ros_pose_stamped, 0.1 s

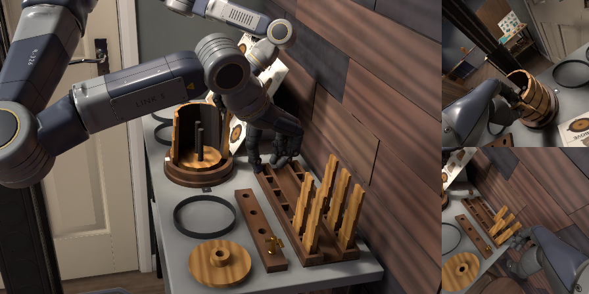R 398 -371 274, 0 0 -100, 94 34 0, 26, tips 15 26 124, 24 67 125, 6 67 125, -10 40 66, -21 39 59. L 435 69 177, -9 1 -100, 100 3 -9, 4, tips 14 -36 124, 23 -55 125, 6 -56 125, -10 -43 56, -22 -42 51. Base. Camera 149 -1027 703, 21 84 -50, 97 -23 3
right_pose: {position: {x: 0.3979, y: -0.3711, z: 0.2740}, orientation: {x: -0.575, y: -0.818, z: 0.000, w: 0.001}}
right_gripper: {position: 0.0256}
right_thumb: {thumb_x: 0.0149, thumb_y: 0.0265, thumb_z: 0.1242}
right_index: {index_x: 0.0241, index_y: 0.0667, index_z: 0.1252}
right_middle: {middle_x: 0.0059, middle_y: 0.0674, middle_z: 0.1249}
right_ring: {ring_x: -0.0095, ring_y: 0.0399, ring_z: 0.0661}
right_little: {little_x: -0.0211, little_y: 0.0388, little_z: 0.0595}
left_pose: {position: {x: 0.4352, y: 0.0694, z: 0.1767}, orientation: {x: -0.695, y: -0.717, z: 0.025, w: 0.036}}
left_gripper: {position: 0.0045}
left_thumb: {thumb_x: 0.0144, thumb_y: -0.0358, thumb_z: 0.1244}
left_index: {index_x: 0.0234, index_y: -0.0546, index_z: 0.1255}
left_middle: {middle_x: 0.0061, middle_y: -0.0558, middle_z: 0.1253}
left_ring: {ring_x: -0.0102, ring_y: -0.0427, ring_z: 0.0556}
left_little: {little_x: -0.0220, little_y: -0.0416, little_z: 0.0507}
base: {forward: 0.0000, left: 0.0000, turn_left: 0.000}

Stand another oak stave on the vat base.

right_pose: {position: {x: 0.3975, y: -0.3709, z: 0.2742}, orientation: {x: -0.575, y: -0.818, z: 0.000, w: 0.000}}
right_gripper: {position: 0.0255}
right_thumb: {thumb_x: 0.0150, thumb_y: 0.0268, thumb_z: 0.1242}
right_index: {index_x: 0.0240, index_y: 0.0668, index_z: 0.1252}
right_ring: {ring_x: -0.0096, ring_y: 0.0398, ring_z: 0.0659}
right_little: {little_x: -0.0209, little_y: 0.0388, little_z: 0.0595}
left_pose: {position: {x: 0.4291, y: 0.0697, z: 0.1755}, orientation: {x: -0.695, y: -0.718, z: 0.018, w: 0.025}}
left_gripper: {position: 0.0000}
left_thumb: {thumb_x: 0.0169, thumb_y: -0.0537, thumb_z: 0.1184}
left_index: {index_x: 0.0215, index_y: -0.0443, index_z: 0.1215}
left_middle: {middle_x: 0.0056, middle_y: -0.0485, middle_z: 0.1218}
left_ring: {ring_x: -0.0103, ring_y: -0.0430, ring_z: 0.0554}
left_little: {little_x: -0.0214, little_y: -0.0412, little_z: 0.0511}
base: {forward: -0.0002, left: 0.0000, turn_left: 0.000}
